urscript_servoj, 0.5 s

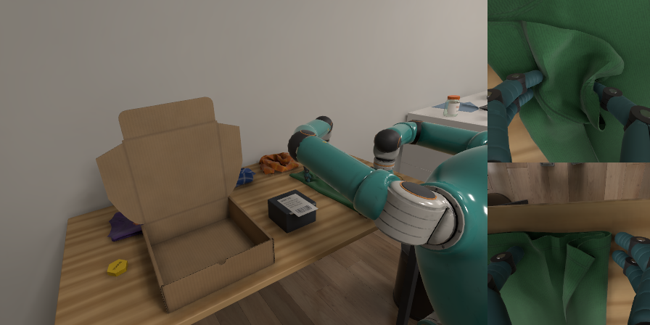R joints 110 44 -62 131 92 -97 23, 332 -19 820, 0 5 -100, 3 100 5, 104, tips 0 -62 145, 12 60 146, -12 60 147. L joints 129 32 -89 65 -81 77 -54, 621 -35 821, 12 -6 -99, -42 -91 1, 58, tips 0 31 145, 12 -37 147, -12 -50 147. Torso joints 322. Base. Camera -165 726 1362, 82 -42 -39, -49 -87 -9
servoj([1.9187, 0.7604, -1.0748, 2.2913, 1.5997, -1.7003, 0.3985]) # right
rq_move(44) # right
set_thumb([0.000, -0.062, 0.145]) # right
set_index([0.012, 0.060, 0.146]) # right
set_middle([-0.012, 0.060, 0.147]) # right
servoj([2.2569, 0.5517, -1.5455, 1.1324, -1.4078, 1.3525, -0.9438]) # left
rq_move(138) # left
set_thumb([0.000, 0.031, 0.145]) # left
set_index([0.012, -0.037, 0.147]) # left
set_middle([-0.012, -0.050, 0.147]) # left
set_torso([0.322])
set_base([0.000, 0.000, 0.0000])

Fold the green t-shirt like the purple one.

servoj([1.9110, 0.7634, -1.0722, 2.2941, 1.5911, -1.6890, 0.3960]) # right
rq_move(80) # right
set_thumb([0.000, -0.054, 0.147]) # right
set_middle([-0.012, 0.059, 0.147]) # right
servoj([2.2518, 0.5434, -1.5396, 1.1313, -1.4000, 1.3455, -0.9388]) # left
rq_move(167) # left
set_thumb([0.000, 0.030, 0.144]) # left
set_index([0.012, -0.030, 0.146]) # left
set_middle([-0.012, -0.034, 0.146]) # left
set_base([0.000, 0.000, -0.0002])
